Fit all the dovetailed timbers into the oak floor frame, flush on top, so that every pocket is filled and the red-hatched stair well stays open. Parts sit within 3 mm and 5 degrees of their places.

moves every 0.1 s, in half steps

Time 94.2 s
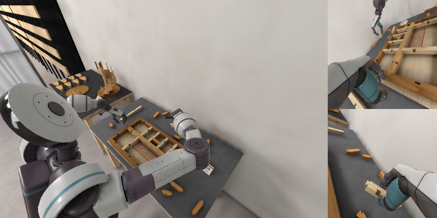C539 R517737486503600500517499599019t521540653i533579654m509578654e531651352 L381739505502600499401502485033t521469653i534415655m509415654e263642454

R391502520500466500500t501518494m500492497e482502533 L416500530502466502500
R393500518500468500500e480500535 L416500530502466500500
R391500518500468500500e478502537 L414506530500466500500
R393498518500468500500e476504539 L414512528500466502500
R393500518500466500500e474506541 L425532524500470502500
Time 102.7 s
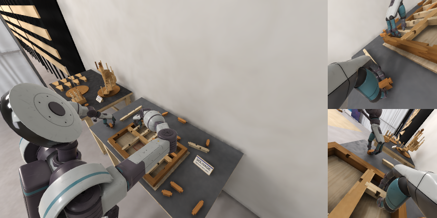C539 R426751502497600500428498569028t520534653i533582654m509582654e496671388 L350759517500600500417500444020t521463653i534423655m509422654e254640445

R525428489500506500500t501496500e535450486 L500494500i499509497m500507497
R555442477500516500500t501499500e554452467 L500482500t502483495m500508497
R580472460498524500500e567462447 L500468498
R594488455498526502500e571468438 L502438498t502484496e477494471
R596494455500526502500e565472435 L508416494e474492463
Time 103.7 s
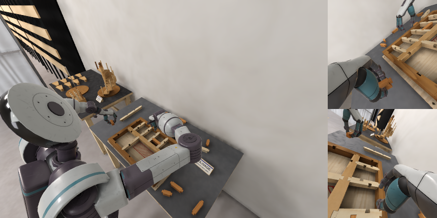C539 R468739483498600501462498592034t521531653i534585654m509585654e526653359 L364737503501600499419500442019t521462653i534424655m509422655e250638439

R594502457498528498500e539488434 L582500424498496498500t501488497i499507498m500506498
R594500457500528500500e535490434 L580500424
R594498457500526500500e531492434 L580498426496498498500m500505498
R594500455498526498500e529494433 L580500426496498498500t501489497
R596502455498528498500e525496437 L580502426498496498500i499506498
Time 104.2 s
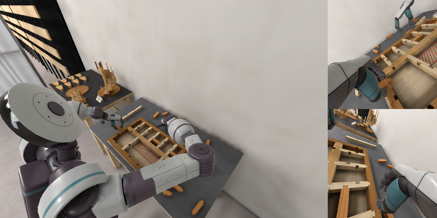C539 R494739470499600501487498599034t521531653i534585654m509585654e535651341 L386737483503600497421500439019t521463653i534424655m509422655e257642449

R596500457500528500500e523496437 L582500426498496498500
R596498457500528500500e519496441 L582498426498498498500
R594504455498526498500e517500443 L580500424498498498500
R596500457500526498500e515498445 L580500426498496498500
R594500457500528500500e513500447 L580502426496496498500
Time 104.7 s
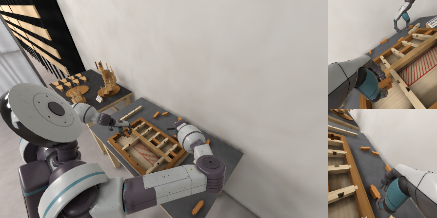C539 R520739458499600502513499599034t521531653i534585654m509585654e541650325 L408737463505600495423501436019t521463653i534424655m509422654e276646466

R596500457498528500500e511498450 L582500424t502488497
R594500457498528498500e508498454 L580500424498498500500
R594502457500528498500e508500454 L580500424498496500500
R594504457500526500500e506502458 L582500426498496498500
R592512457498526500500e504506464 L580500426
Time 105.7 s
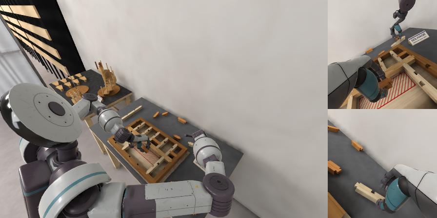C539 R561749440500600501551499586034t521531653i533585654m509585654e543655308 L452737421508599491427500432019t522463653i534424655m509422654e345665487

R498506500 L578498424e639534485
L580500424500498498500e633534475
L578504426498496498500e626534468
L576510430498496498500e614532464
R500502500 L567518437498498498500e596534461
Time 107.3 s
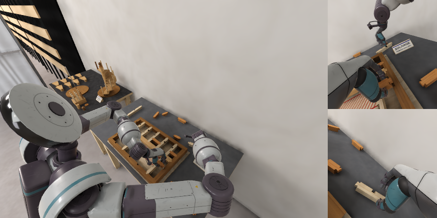C539 R561750440500600501551499586034t521531653i533585654m509585654e543656308 L480743395510599490430500429019t522463653i534424655m509422654e389678476

R500522500 L500510502498490502500
R500530500 L500514500498492502500
R502528500e498508508 L500512502
R500524500 L496508504
R500518500 L494504506502500502500
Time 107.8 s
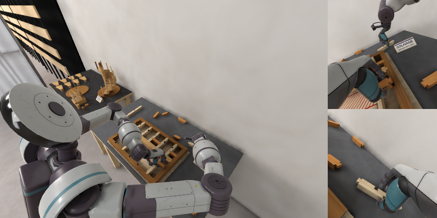C539 R561757440500600501551499586034t521531653i533585654m509585654e542659310 L480746396510599489434498425019t522463653i534424655m509422654e389681475

R498512500 L500506498511500511500e537490488
R500508500 L508508492519500519500
L508512492515500517500
L504516496
L500514500
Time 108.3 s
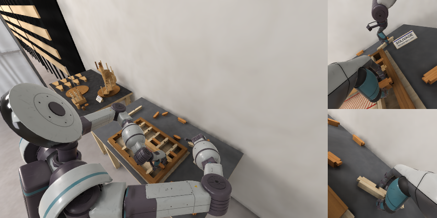C539 R561759439500600501551499586034t521531653i533585654m509585654e542660310 L480748395499600499434499425019t522463653i534424655m509423654e398680471

L500514500t501487496i498507498
L500514500
L500514498e502502498
L500510500t501487497i499508498m500506498
L500504500t501486496i499509497
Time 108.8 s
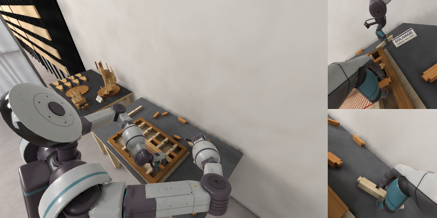C539 R561759439500600501551499586034t521531653i533585654m509585654e542660310 L480752395499600499434499425019t522462653i533423655m509422654e399681471

hold
hold
Rt500502500 L500504500t501489497i499506498m500505498
Rt500505500i500496500m500496500 L500508500t500496499i500502499m500502499
Ri500493500m500492500 Lt500501500i500499500m500499500
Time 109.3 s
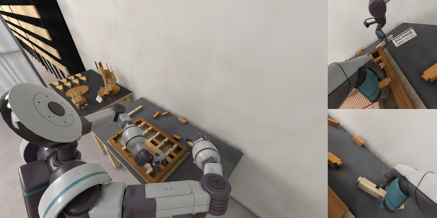C539 R561759440500600501551499586031t522533653i533584654m509584654e542660310 L480753395499600499434499425020t522463653i534423655m510422654e398682470

Rt500504500i500491500m500495500 L502500500
Rt500503500i500496500m500496500 L502496500t500501500m500499500
Rt500499500i500501500m500501500 L500494502i500499500m500499500
Rt501508498i499498499m500497499 L500482502t500503500i500497500m500497500
Rt501517495i499493498m499493497 L500468502t500506500i500492500m500495500
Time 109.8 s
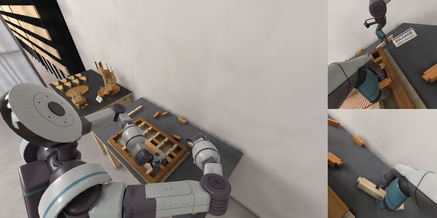C539 R561759440500600501551499586022t522536653i533578654m509578654e542660310 L480751395499600499434499425025t522465653i534421655m510420655e398681471

R500498500t502523493i499489497m499489496 L493448514500496500500i500494500e495470514
R500494500 L482438533500490500500t500502500e481462523
R500482500i498488496m500489496 L469450560500482500500t500499500e454468532
R498466502 L456474584500478500500e430480536
R498438502i498489497 L449492595500474502500e416486536
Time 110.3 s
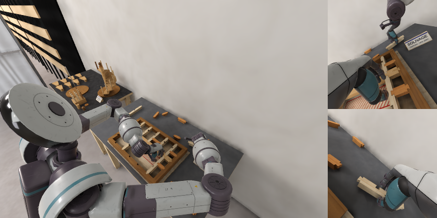C539 R561756439500600501551499586018t522538653i533577654m509577654e542658310 L475739405500600499441499419034t522469653i534415655m510416655e389674478

R492418502t502520494i499490497m499491496 L449498597500474502500e414488532
R466416506500492500500t501519494 L451498596502474500500e416486528
R427440510498484500500i499491497m499491497 L449502591502474500500e417490524
R405464519498478500500t501518495 L451500594502474500500e417486520
R397484523498476500500 L451500596500474502500e417484516
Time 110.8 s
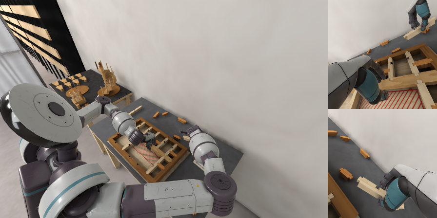C539 R547737442501600501542499591019t521538653i533577654m509577654e544649308 L460739434500600499465499406033t522469653i534415655m510416655e365670485

R391498522498474500500 L451502596500474502500m499500500e419484512
R391500522500474500500t502517495m500492497 L451500596502474500500e421484510
R391500520500474500500i499492498 L451500596502474500500e426484506
R391500520498474500500t501516496 L451500594500474500500e428484504
R393496520500474500500 L451498596500474500500e432482500
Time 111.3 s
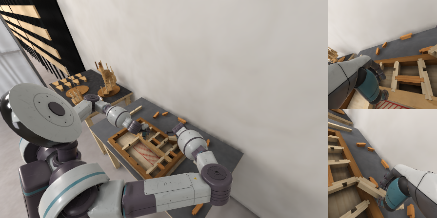C539 R518737448502600500519499598019t522538653i534577654m509577654e543649316 L447739460500600499489499401033t522469653i534415655m509416655e343666487

R391500520500474502500 L449500595502474500500e436484499
R393498522500476500500t501515496i499493498m499493497 L449500595502474500500e440484497
R391500520500474500500t501514496 L451500594502474500500e446486495
R393498520500474500500 L451498596502474500500e450484493
R393500520500474500500t501513496i499494498m500494497 L451500596500474500500e454486494
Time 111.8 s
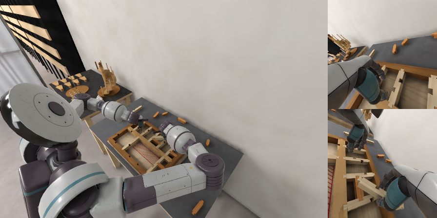C539 R488737454503600501494499600019t522538653i534577654m509577654e539650330 L433739486500600499513499401033t522469653i534415655m509416655e327662486

R391502520500476500500 L449502593500474500500e460488494
R391502520500476500500 L451500594502474500500e464490494
R393498522500474500500 L451496596502474500500e470490494
R393500520500474500500t501516496i499492498m499492498 L451498596502474500500e474492495
R393500518500474500500m499492497 L449500595502474500500e480492495
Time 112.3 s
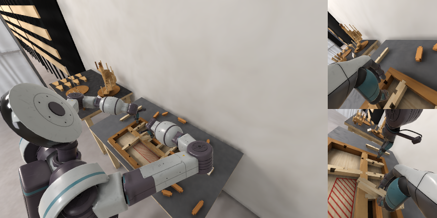C539 R458738460503600502471500596019t522538653i534577654m509577654e533651348 L420739512500600499537499407033t522469653i534415655m509416655e317659484

R393498520500474500500t501517495i499491497m499491497 L451498596502474500500e484492497
R391500520500476500500t501516495 L451500594502474500500e490496497
R391500520500476500500 L451500594502474500500e496496500
R393496522502474500500t501515496i499493498m500493497 L451496596502474500500
R393502520500474500500 L449502593502474502500
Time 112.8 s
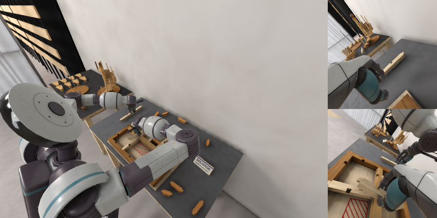C539 R429737466504600502449500586019t522537653i534576654m509577654e521650368 L406739538501600499559499419033t522469653i534415655m509416655e315657484

R393498520500474500500e442498571 L451504594502474500500
R393500520500476500500e440496569 L453512590502476500500
R399510519502476500500e439506563 L460530578502480500500
R409520515502478500500e443516553 L469550560502484500500
R441524511502486502500e460518534 L482548533502490500500
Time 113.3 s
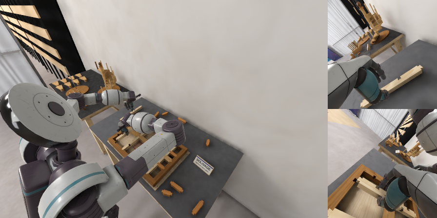C539 R401740471504600504431500572019t522537653i534577654m510577654e504651386 L395745560501600499575498434033t522469653i534415655m509416655e319660485

R472526505500494502500m499493497 L495540510
R492516502 L502518500
hold
hold
L500502498
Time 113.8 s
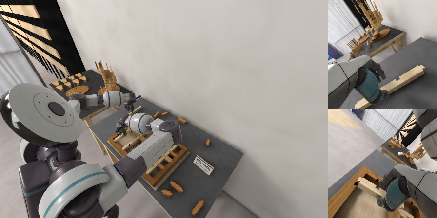C539 R397743472503600504429500570019t522537653i534577654m509577654e501654388 L394750561501600500576499435033t522469653i534415655m509416655e321662485

hold
hold
hold
R500504500502500502500 L500510500
R500508500504498502500 L498522500500502500500
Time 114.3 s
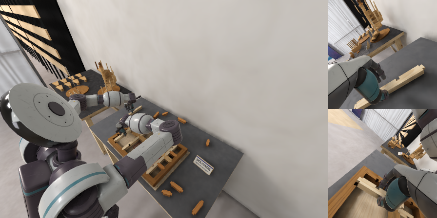C539 R397744472503600504429499570019t522537653i534577654m509577654e502655388 L394751561501600500576499435033t522469653i534415655m509416655e321662485

R500514500 L498530500
R498514502 L500528502
R496510498 L502524500
R494504494 L500520498
R498506496494500504500 L498512498e506498502
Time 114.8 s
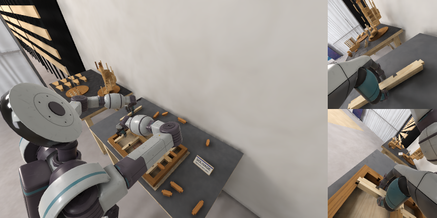C539 R396746472502600505428498570019t522537653i534577654m509577654e502657387 L394758561501600499575499434033t522469653i534415655m509416655e322666484

R502510502492500508500 L498508500
R502512504494500508500
R502514502
R500514500
R500514500
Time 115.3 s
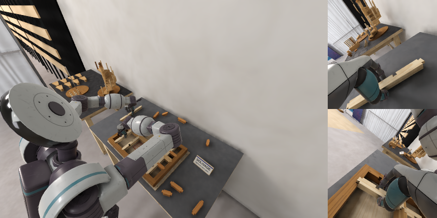C539 R396750472498600501428498570019t521537653i534577654m509577654e501659387 L394759561501600500575499434033t522469653i534415655m509416655e323665485

R500514500
R500516500e496504504
hold
hold
hold
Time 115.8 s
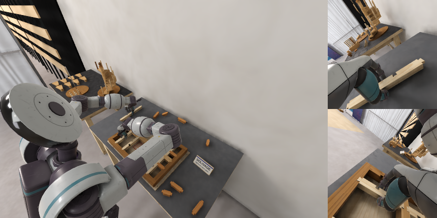C539 R397753472498600501428498570019t521537653i534576654m509577654e501660387 L394759562501600500575499434033t522469653i534415655m509416655e323665485

R500500500
Rt502512497i499495498m500495498 Lt499499500i500502500m500502500
R500504500t501504499i500498499m500498499 Lt499496500i500506500m500505500
R500506500t500499500i500501500m500501500 Lt500496500m500505500
Lt500496500i500506500m500505500
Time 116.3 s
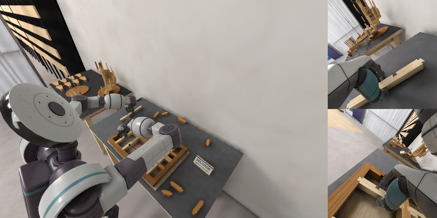C539 R397753472498600501428498570022t522536653i534578654m509578654e501661387 L394759561501600500575499434025t521465653i534420655m509420655e323665485

R500500500t500499500i500501500m500501500 Lt500496500i500505500m500505500
R500498500i500501500m500501500 Lt500496499i499502499m500502499
R500496500t500497500i500503500m500503500 Lt501488496i499505497m500505497
Rt500495500i500506500m500505500 Lt502480494i498509497m500508496
Rm500505500
